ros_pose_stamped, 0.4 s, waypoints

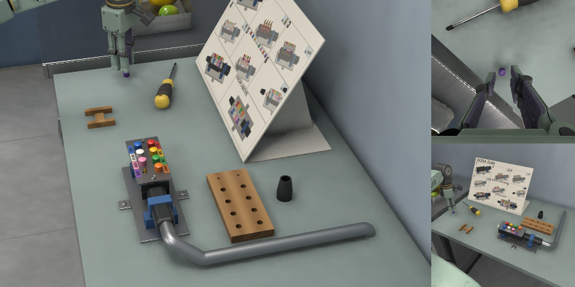R 668 395 45, 0 0 -100, -64 -77 0, 28. Camera 521 -1103 905, 19 78 -60, 97 -24 0
pose: {position: {x: 0.6681, y: 0.3951, z: 0.0453}, orientation: {x: -0.940, y: 0.341, z: 0.001, w: 0.000}}
gripper: {position: 0.0280}

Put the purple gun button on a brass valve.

pose: {position: {x: 0.6707, y: 0.3960, z: 0.0256}, orientation: {x: -0.940, y: 0.340, z: 0.001, w: 0.002}}
